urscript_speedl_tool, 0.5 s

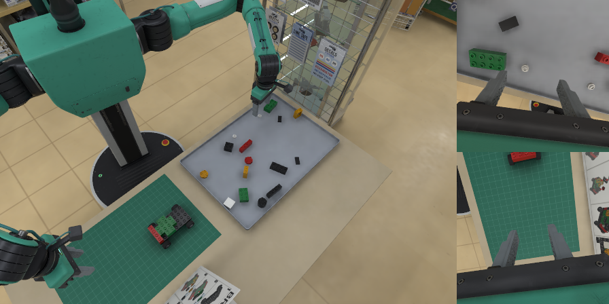R -351 750 163, 20 96 18, 68 -1 -73, 46. L 144 879 797, 0 100 -1, -62 -1 -79, 78. Base. Camera 963, 1 84 55, 100 -1 0

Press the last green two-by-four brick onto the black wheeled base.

speedl(in_tool([0.001, 0.000, 0.000, 0.00, 0.00, 0.00]), a=5) # right
rq_move(149) # right
speedl(in_tool([-0.002, -0.160, 0.031, 0.01, 0.00, -0.03]), a=5) # left
rq_move(75) # left
set_base([0.000, 0.000, 0.000])
